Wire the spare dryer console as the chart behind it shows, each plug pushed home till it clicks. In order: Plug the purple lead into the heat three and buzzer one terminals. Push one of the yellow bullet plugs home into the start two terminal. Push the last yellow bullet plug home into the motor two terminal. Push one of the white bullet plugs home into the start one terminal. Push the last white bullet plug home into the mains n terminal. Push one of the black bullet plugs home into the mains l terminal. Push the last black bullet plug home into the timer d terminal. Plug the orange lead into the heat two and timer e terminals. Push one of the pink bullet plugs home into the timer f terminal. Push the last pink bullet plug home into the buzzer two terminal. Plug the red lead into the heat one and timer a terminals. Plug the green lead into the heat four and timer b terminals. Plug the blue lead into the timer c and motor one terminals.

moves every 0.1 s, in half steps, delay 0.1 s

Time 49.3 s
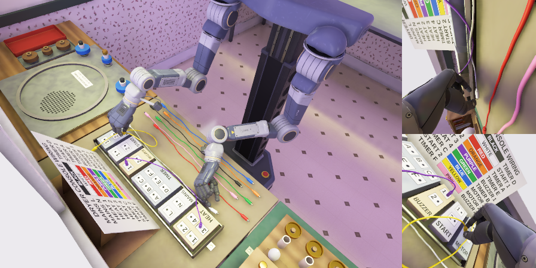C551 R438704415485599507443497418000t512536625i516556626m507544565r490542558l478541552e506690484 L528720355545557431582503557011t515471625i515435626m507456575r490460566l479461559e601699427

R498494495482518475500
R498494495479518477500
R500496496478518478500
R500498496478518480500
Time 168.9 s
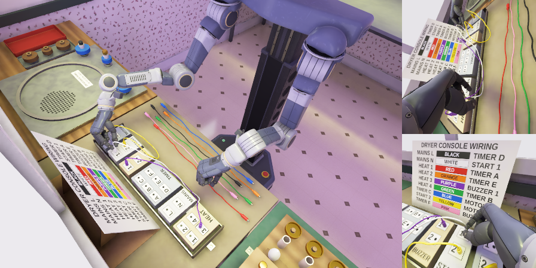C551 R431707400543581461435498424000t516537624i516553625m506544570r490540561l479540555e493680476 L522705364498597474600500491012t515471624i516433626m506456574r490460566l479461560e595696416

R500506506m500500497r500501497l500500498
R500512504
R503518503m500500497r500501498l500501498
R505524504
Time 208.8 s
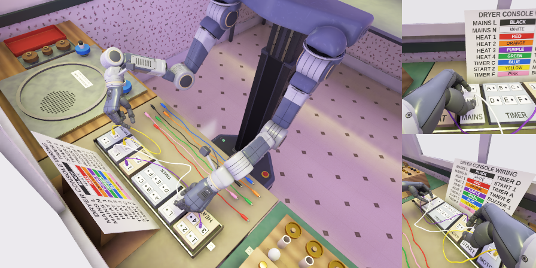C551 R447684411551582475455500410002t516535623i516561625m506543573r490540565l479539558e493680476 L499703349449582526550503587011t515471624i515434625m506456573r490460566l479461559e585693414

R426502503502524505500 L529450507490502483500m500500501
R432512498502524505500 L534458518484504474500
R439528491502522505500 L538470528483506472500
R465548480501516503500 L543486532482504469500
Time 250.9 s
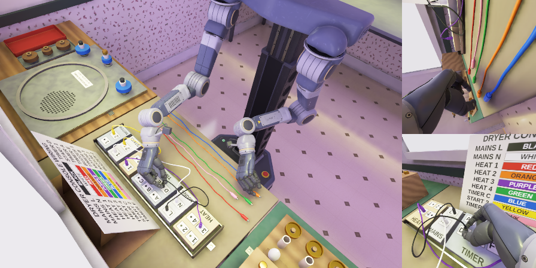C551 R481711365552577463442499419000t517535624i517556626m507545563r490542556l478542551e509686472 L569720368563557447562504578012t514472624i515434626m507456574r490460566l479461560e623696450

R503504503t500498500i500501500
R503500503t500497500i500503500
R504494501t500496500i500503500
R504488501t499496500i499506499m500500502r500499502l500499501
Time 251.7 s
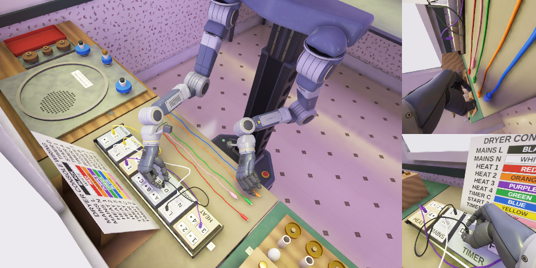C551 R482708365552577464442500418009t516530624i516564625m507545566r490540559l478540554e509685472 L569720368563557447562504578012t514472624i515434626m507456574r490460566l479461560e623696450

Rm499501504r500500502l501499504
Rm499500502r500500502
Rm500500502r500500502
Rr500500502l500500501
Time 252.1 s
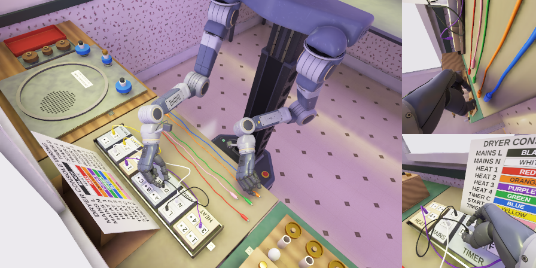C551 R482707365552577464442500418008t516530624i516564626m506544573r490540564l479539559e509685471 L569720368563557447562504578012t514472624i515434626m507456574r490460566l479461560e623696450

Rt499504500i500494500m500500502r500500502
Rt499505500i500493500
Ri501493500
Rt500505500i501493499
Rt500504500
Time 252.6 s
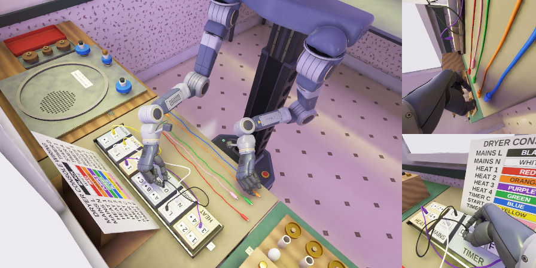C551 R482707365552577464442500418001t515534624i516558626m506544574r490540566l479539559e509685471 L569720368563557447562504578012t514472624i515434626m507456574r490460566l479461560e623696450

R502500501t500504500i500499499
Rt500501499i500497499
Rt501506498i501492498m500500499r500500499l500500499
Rt501510496i502487496m500500497r500500497l501500497
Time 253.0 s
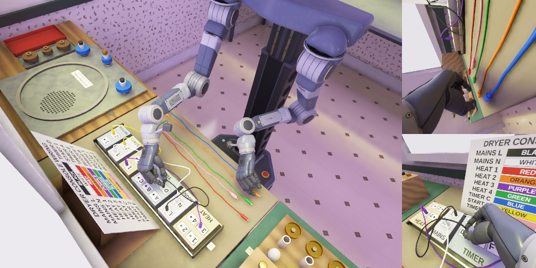C551 R482707365552577464442500418000t515537625i516556626m506544575r490540566l479539559e509685471 L569720368563557447562504578012t514472624i515434626m507456574r490460566l479461560e623696450

Rt501512496i502486495
R501500503m500500497r500500497l501501497
Rm500500497r500500497l501501497
Rm500500497
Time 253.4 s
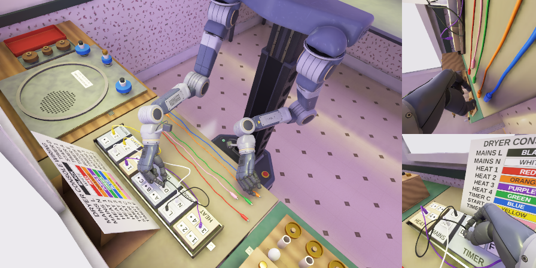C551 R482707365552577463442500418000t515537624i516554626m506544571r490540562l479539556e509685471 L569720368563557447562504578012t514472624i515434626m507456574r490460566l479461560e623696450

Rm500500497r500500497l500500498
Rm500500497r500501497l500500498
hold
Rm500500497r500501498l500501498
hold
R497502501m500500497r499501499
R496504500
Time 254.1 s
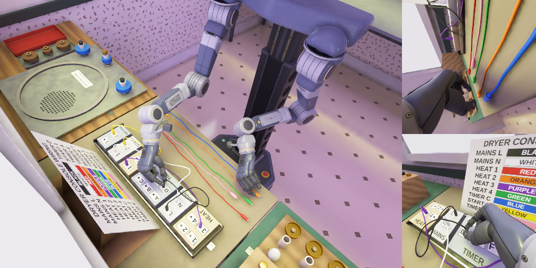C551 R482707365552577463442500418000t515537624i516554626m506544565r491541557l479540552e509685471 L569720368563557447562504578012t514472624i515434626m507456574r490460566l479461560e623696450

R497510501m500501498r499501499l500501499
R501514503
R503520503
R503524503r500502499
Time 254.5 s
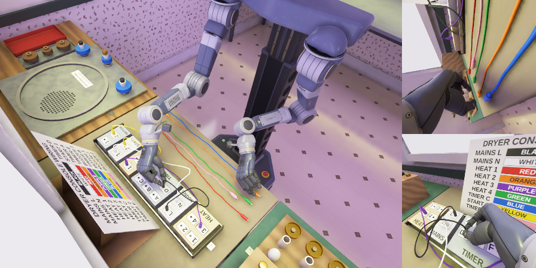C551 R481707365552577463442500418000t516537624i516553625m506545563r490542556l478541551e508685471 L569720368563557447562504578012t514472624i515434626m507456574r490460566l479461560e623696450

R504524506
R504526506
hold
hold
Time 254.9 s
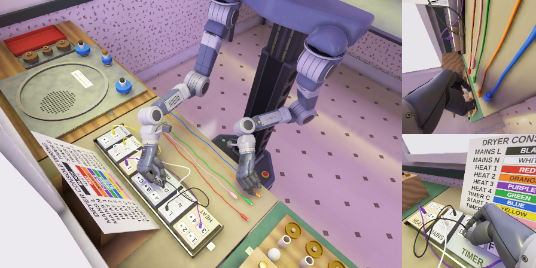C551 R481709365552577462442499419000t517537624i516553625m506545563r490543556l478542551e508685472 L569720368563557447562504578012t514472624i515434626m507456574r490460566l479461560e623696450

R505516504i502489496
R503508503502500501500t499507498i501494498m500500502r500499502l500499501
R501504503500500500500t498498499i499504499m500497505r500497506l501499503
R501500503t498493500i499510500m500499509r500497509l501497506
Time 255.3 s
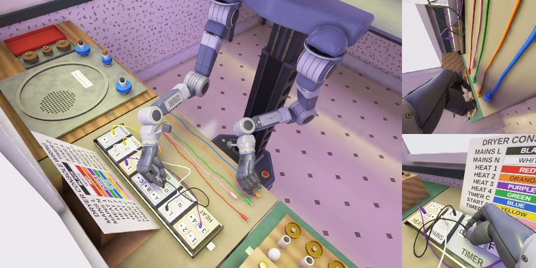C551 R481708365552577462442499419000t517537624i516553625m506545563r490543556l478541551e508685472 L569720368563557447562504578012t514472624i515434626m507456574r490460566l479461560e623696450

R501500503500500500500t498492500i498512500m500499508l501498507
R501496503t499492500i499511500
R495486507t499496500i499504500m500500502r500500502
R488476513t500499500m500500502l500500501
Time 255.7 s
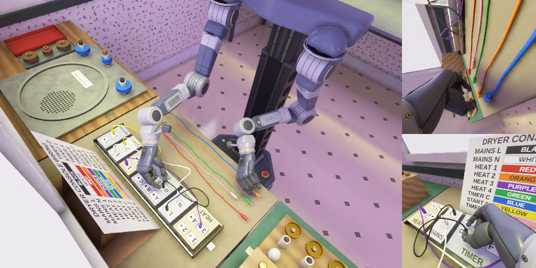C551 R481709365552577462442499418009t515529624i515564625m506543573r490540565l479539558e509686472 L568720368563557447562504578012t514472624i515434626m507456574r490460566l479461560e623696450

R480460522r500500501
R476446533501500503500i500499500
R483442547505502509500
R496448559512502518500
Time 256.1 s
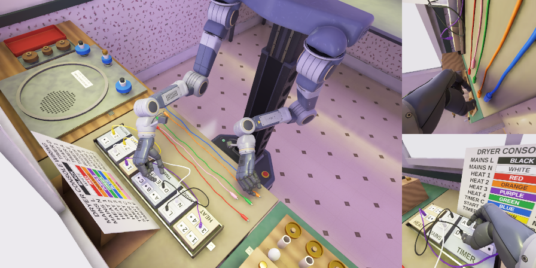C551 R477700369551577462442498419011t515528624i515565625m506543574r490540566l479539559e507686473 L568720368563557447562504578012t514472624i515434626m507456574r490460566l479461560e623696450

R505464569518502525500
R507480578521504528500
R507494580522504530500
R507502580524504531500 L499498502
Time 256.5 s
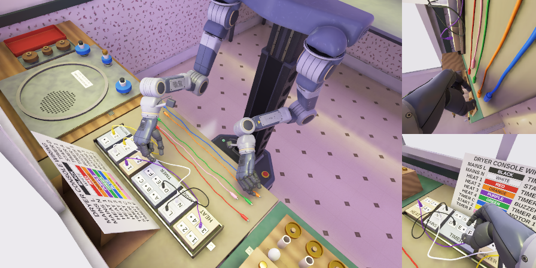C551 R476693385536589471440498420011t515528624i515565625m506543574r490540566l479539559e508689478 L569720368563557447562504578012t514472624i515434626m507456574r490460566l479461560e623696450

R507508580525504529500
R507510580525504529500
R507512580524504531500
R507512578524504531500 L502498501
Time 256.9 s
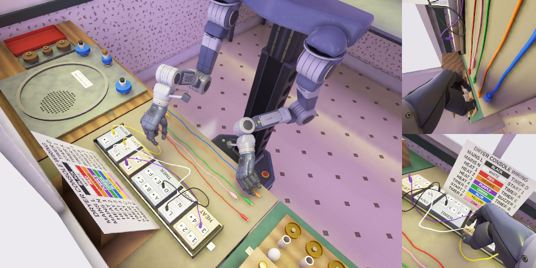C551 R477694403513598487437498422011t515528624i515565625m506543574r490540566l479539559e512693485 L568720368563557447562504578012t514472624i515434626m507456574r490460566l479461560e623696450

R507512578525504529500
R505512579526504528500
R505514579526504528500
R506514578527504530500
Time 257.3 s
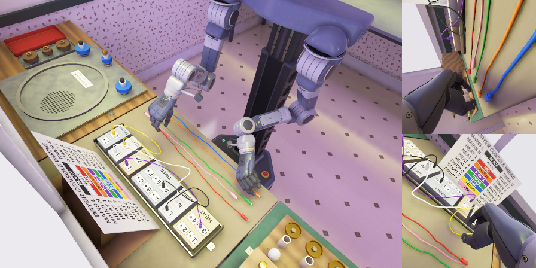C551 R477697421490599504435497424011t515528624i515565625m506543574r490540566l479539559e518697494 L568719368563557447562504578012t514472624i515434626m507456574r490460566l479461560e623696450

R506512578527504530500
R506512578525504529500
R506516578526506528500
R506522576526506528500
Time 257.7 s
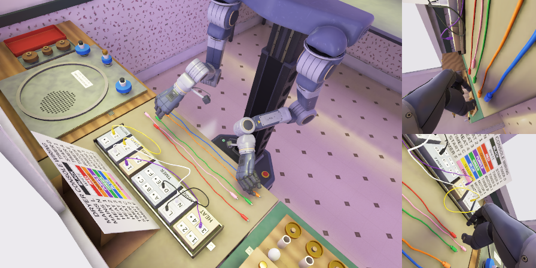C551 R477699439469592524433497426011t515528624i515565625m506543574r490540566l479539559e527699506 L568719368563557447562504578012t514472624i515434626m507456574r490460566l479461560e623696450

R504534571526506528500
R503546564526504528500
R502556548527504528500
R504560534526506528500
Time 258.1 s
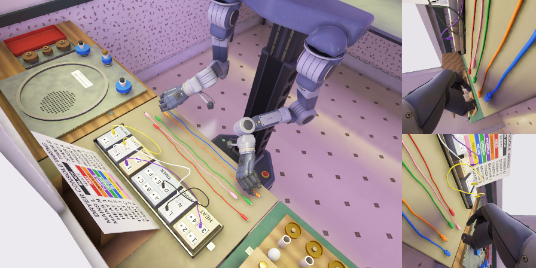C551 R477706455452577542431497428011t515528624i515565625m506543574r490540566l479539559e537698522 L568719368563557447562504578012t514472624i515434626m507456574r490460566l479461560e623696449

R502554522521504523500
R503544514517502517500
R503528510509502510500 L501500503
R501516507503502503500
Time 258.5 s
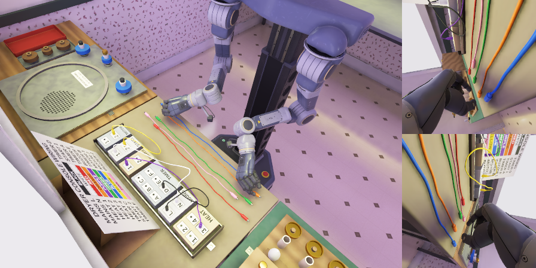C551 R477718461441559555430496429011t515528624i515565625m506543574r490540566l479539559e540697528 L568719368563557447562504578012t514472624i515434626m507456574r490460566l479461560e623696449

R500508504
hold
hold
hold
hold
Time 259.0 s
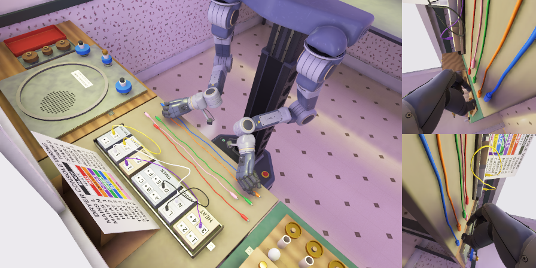C551 R477720462441557557429496430011t515528624i515565625m506543574r490540566l479539559e541696528 L568720368563557447562504578012t514472624i515434626m507456574r490460566l479461560e623696449

R501510498 L502510501
R503520499500502500500 L502522501
R503522499 L500524500
R500520500 L500520500
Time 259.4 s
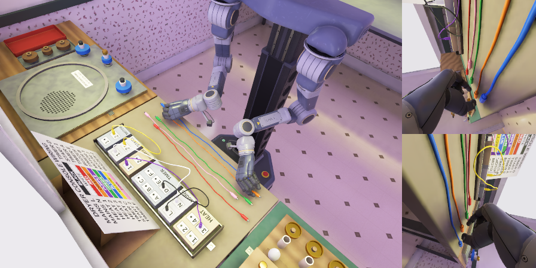C551 R477723462441557557428496430011t515528624i515565625m506543574r490540566l479539559e540697528 L569723368563557447562504578012t514472624i515434626m507456574r490460566l479461560e623696450

R500514500 L502512501500500500500
R501508503 L501508503
R501508503t501501500 L501506503
Lt502499501
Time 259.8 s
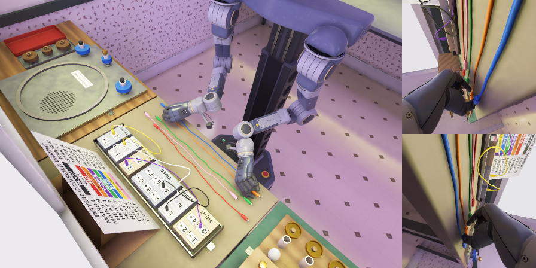C551 R477725462441557557428496430010t513529624i515565625m506543574r490540566l479539559e540697527 L568726368563557447562504578012t513472624i515434626m507456574r490460566l479461560e623696450

Rt504500501 L500504500
Li500501500
Rt505500501 Lt504500500
Rt506500500
R499506504 Lt505500500
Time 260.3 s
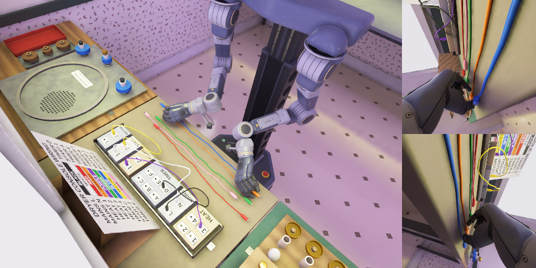C551 R477726461441557557428496430010t512529624i515565625m506543574r490540566l479539559e540697527 L568726368563557447562504578011t513471625i515434626m507456574r490460566l479461560e623696449

Rt507500500 Lt505499500i500501499
L501504503t506499500
Rt508500501
Rt506504501i501497500 Lt504495500i500504500
Rt504505500i501496500 Lt503495500i500503500
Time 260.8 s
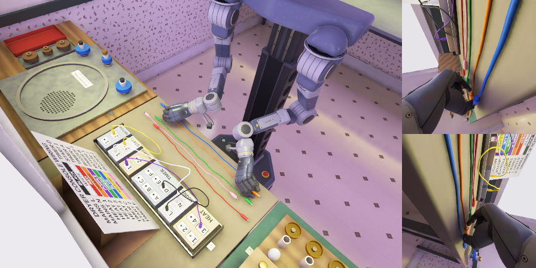C551 R477726462441557557428496430010t512529624i515565625m506543574r490540566l479539559e540697527 L568726368563557447562504578011t513471624i515435625m507456574r490460566l479461560e623696450

Rt503506500
R499506504t503507500i501495500 Lt502494500i500505500
Ri501495500 Lt502494500
Rt502506500i501494500 Li501506500
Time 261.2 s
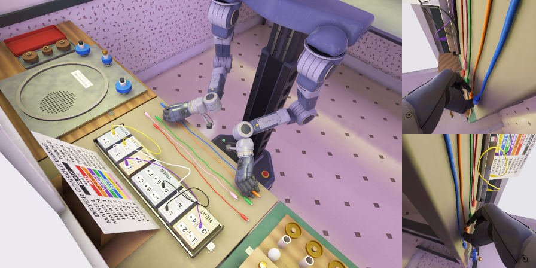C551 R477726462441557557428496430005t513533625i515563626m506543575r490540566l479539559e540697527 L568726368563557447562504578007t513468625i515436626m507456574r490460566l479461560e623696450

Rt502506500i501493500 Lt502494500i501508500
Rt502506499i501492499 Lt502494499i501508499
Rt502503499i501495499 Li501510499
Rt502508497i502491497m500500499r500500499 Li502509498
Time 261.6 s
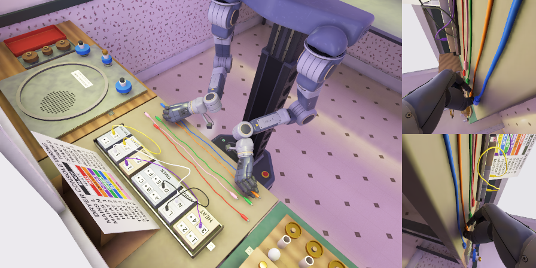C551 R477725461441557557429496430000t513537625i515560627m506543575r490540566l479539559e540697527 L568725368563557447562504578000t514463625i515439627m507456574r490460566l479461560e623696450

Rt502512496i502486495m500500497r500500497l501501498 Lt502492497i502514495m500500498r500500498l500499498
Rt503515495i503484494 Lt502487495i503518493m500500497r500500497l500500497
Rt502513495m500500497r500500497l501501497 Lt502486495l501500497
Ri503484494m500500497r500500497 Lm500500497r500500497l501500497
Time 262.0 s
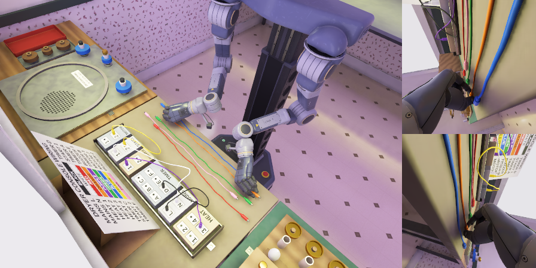C551 R477725461441557557429495430000t514539624i515560626m506544572r490540564l479539558e540697528 L568725368562557447562505578000t514462624i515440627m507456573r490460565l479461558e623696450

Rm500500497l500500498 Lm500500497r500500497
Rm500500497r500500497l500500498 Lm500500497l500500498
Lm500500497r500500497l500500498
Rm500500497r500501497l500501498
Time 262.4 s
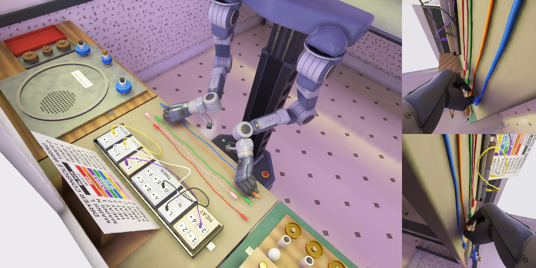C551 R477725461441557557429495430000t514539624i515560626m506544568r490540560l479540554e540697528 L568725368562557447562505578000t514461624i515440627m507456568r490460561l479461555e623696450

Lm500500497r500500497l500499498
Rt502512496m500500497r500501497l500501498
Lm500500497r499499498l500499498
Rm500500497r500501498l500501498
Lm500500497r500499499l500499499
hold
R502504505i503483494m500501499r499502499 L503504503i503518494m500499499r500499499l500499499
R503502503 L503500503
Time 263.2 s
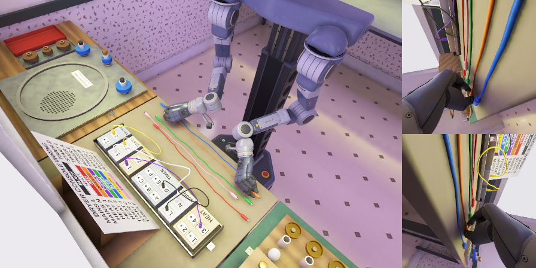C551 R477725461441557557429495430000t514539624i515560626m507544563r490542556l478542551e540697528 L568725368562557447562505578000t514461624i515440627m507456563r490459557l478459551e623696450

R501500503 L503498503
R501496503 L502496501t502487496r500499499
R503492503 L502492501t502491498i502513496
R504488501t502509497i502488496 L499486502t502494498i502509497r500499500l500500501
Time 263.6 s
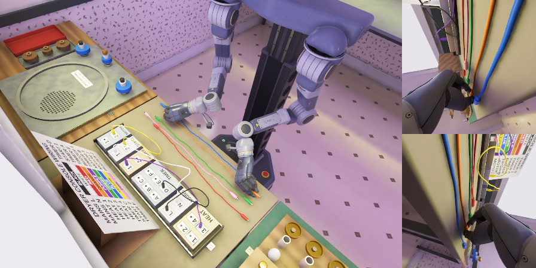C551 R477725462441557557428496430000t514538624i516559626m507545563r489543556l478542551e540697528 L568725368563557447562504578000t514462624i516441627m507455563r490458556l478458551e623696450

R505482498t501506499i501491498r500500501 L498482506t502493498m500501501r500500501
R503480497m500500502r500499502l501499501 L496480505t501492497m500501502r500500502l501501502
R503488499l501499502 L499486504i501508498
Ri501492497r500499502
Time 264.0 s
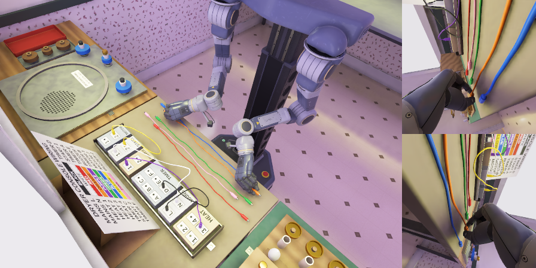C551 R478722461441558557428496430000t514537625i516558626m507545563r490543556l478542551e540697527 L568722369563557447562504578000t514463625i516442626m507455564r490458557l478458552e623696449

R502498501t502509497m500499502
hold
hold
hold
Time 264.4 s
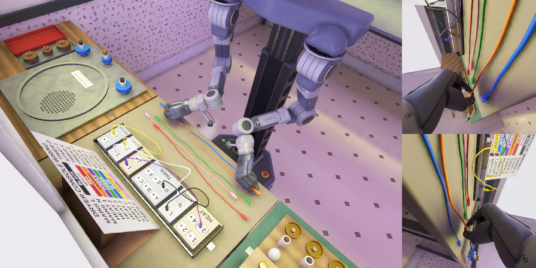C551 R478721461441558557428496430000t514537625i516558626m507544566r490542558l478541553e540697527 L568721369563557447562504578000t514463624i516441627m507456565r490458558l479459553e623696449

L500500500
hold
L500500500
hold
L502500501
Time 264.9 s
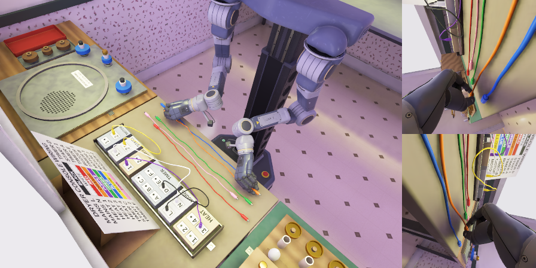C551 R478721461441558557428496430000t514537625i516559626m507544566r490542558l478541553e540697527 L567721368563557447562504578000t514463624i516441627m507456565r490458558l479459553e622696449

hold
R501494498497500497500i502491497 L500494500503500503500t502491498i501510497m500500501
R500482494492502493500m500500499 L497484497507498509500
R498464484486504486500t502509497r500500499 L490466492513498516500m499500500
R498446473478504478500 L481448488519498523500m500500499
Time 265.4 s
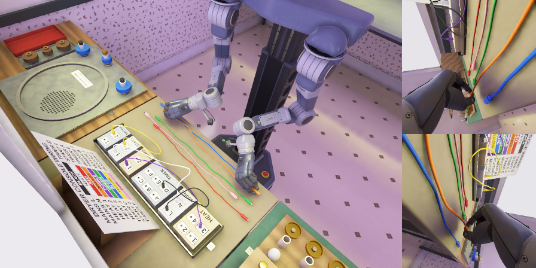C551 R478719460445562555427497431000t514537625i516558626m507544566r490542558l478541553e539697526 L567719368560562450561503579000t514463625i516442627m507456566r490458558l479459553e622696449

R496434466476504475500 L476438484522496526500
R497432460476504475500 L473436481521496528500
R496436451474504474500 L467438474521494528500
R494442444473506476500 L462444472521494528500
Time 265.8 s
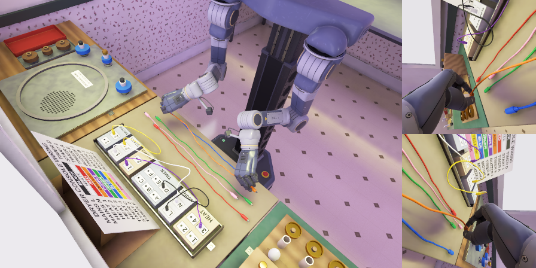C551 R477705451460581543425498434000t514537624i517558626m507544565r490542558l479541553e533699516 L560706364547580463559503581000t514463625i516442627m507456565r490458558l479459553e613699442

R494450439473506476500 L456450470520496530500
R496462436473506476500 L452458468520496530500
R495472431473506476500 L450466465520496530500
R495478427473506476500 L446474463520496530500
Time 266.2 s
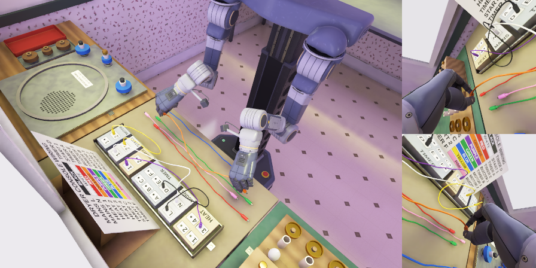C551 R477696436478594526422499438000t514537624i517558626m507544565r490542558l479541553e521698499 L549697357528594479555502583000t514463625i516442627m507456565r490458558l479459553e599699426

R495484427472506478500t502510497i501490497m500501499l500501499 L446482463520496530500
R495486427472506478500i501491497r500501499 L446484463519494529500
R495486427470504477500t502511497i501490497m500501498 L444486462518494531500t502489496i502511496r499500499l500499499
R495488427470506479500t502513496i501488496r500501499l500500499 L444486462518496531500t502491497i502510497
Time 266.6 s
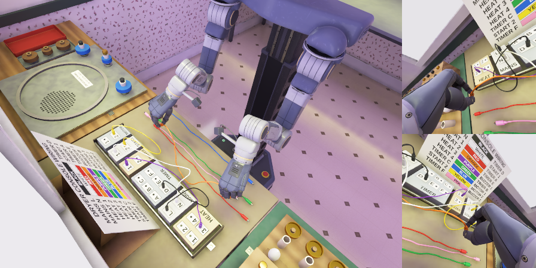C551 R476693418496600507419501441000t514537624i516558626m507545565r490543557l478542552e514694487 L536693349507600495552501586000t514463625i516442627m507456565r490458558l479459553e589694414

R495488427470506479500t503514496i502486496 L444488462518496531500t502489496i502511496m500500499
R495488427470506479500t502515495i502484494r500500499 L444488462517494533500t502488496i502513495r500499499e481480467
R497488428470506479500t503516494i503483493 L444488462517494533500t502486496i502515495m500499498l500500499
R497490428469506481500t503517494i503482493 L446488463516494530500t502485495i502516494r500499499
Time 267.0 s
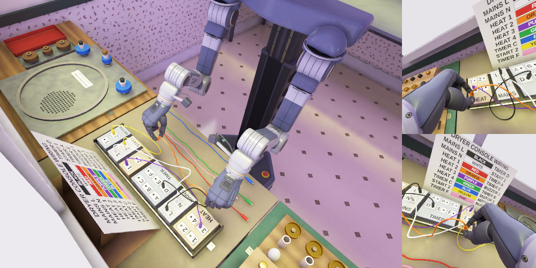C551 R475691400512598484416501445000t514538625i516558626m507545563r490543556l478541551e512691480 L522691341483598509548500588000t514463624i516442626m507456564r490457557l478458552e583690406

R494490429469506481500 L445490465515494532500t502483494i502517494
R494492429469506481500i503483494 L443496464515494532500t503482493i503518493
R497506432471506482500 L449512467514494529500
R499528439476506486500 L457534472511496526500t503483494
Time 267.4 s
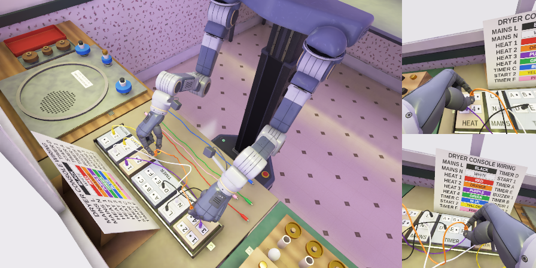C551 R475689382526589461414502448000t514538625i516558626m507545563r490543556l478541551e511688475 L508689333460589521545499590000t514462624i516442626m507455563r490457556l478458551e578685401

R498548456482506491500 L473550483508498518500
R499560480491502496500 L490558494503498508500
R500560496 L497556501
R501550503t503515495i502485495m500500499 L500546504t503488496i500514495r500500499
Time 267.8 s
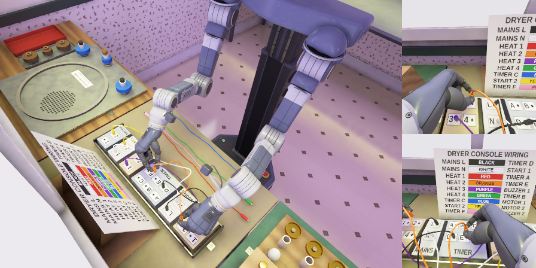C551 R474699373530582452413503450000t514538625i516558626m507545563r490543556l478541551e513689476 L502700329450583525543499590000t514462624i518442626m507455563r490457556l478458551e578686401

R500536504t502510497i501490497 L501532503t503492498i499510497
R500524504t502509497i501492497 L502520501m500500501r500501500
R499510502m500500501 L502508501i502509497r500500501l501500501
Rr500500501l501500501 L501502503
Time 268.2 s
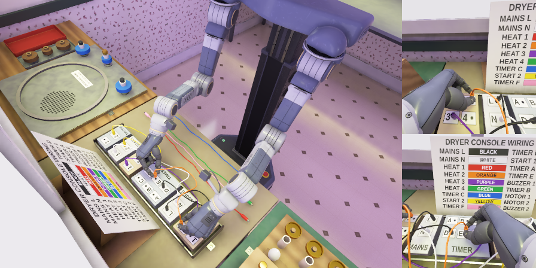C551 R474707374530582451413502450000t514537625i516559626m507545562r490543556l478541551e514691479 L502707329450583525543499590000t515463625i516442626m507455563r490457556l478458551e580687403

Ri502490497
R501498503 L501498503
hold
hold
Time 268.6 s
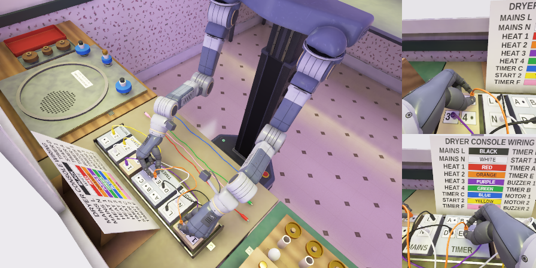C551 R474707374530582451413502450000t514538624i516559626m507545563r490543557l478541552e514691479 L502707329450583524543499590000t515463625i516442626m507455564r490457557l479458552e580687404

hold
hold
L501496503
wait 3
R501500503497502501500 L500498504500500504500
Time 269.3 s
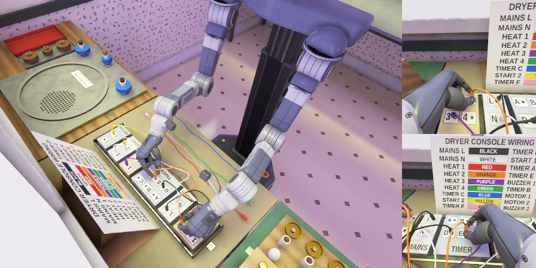C551 R474707374530582452413502450000t514538624i516559626m507545563r490543557l478541552e514691479 L502707329450583524543499590000t515463625i516442626m507455564r490457557l479458552e580687404

R501504503496502500500 L502500505501500507500
R501506503 L503504503
R501506503 L502506501502500501500
R501506503 L501506503
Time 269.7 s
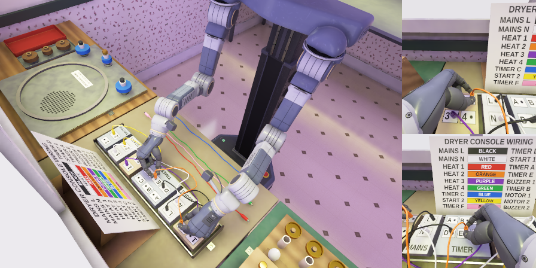C551 R474708374529581450413501451000t514538624i516559626m507545563r490543557l478541552e515692480 L503707330448582525543500590000t515463625i516442626m507455564r490457557l479458552e580688404

R501506503 L501504503
R501504503 L501504503t501490497m500501501
R501506503 L501504503
R501510503 L501508503
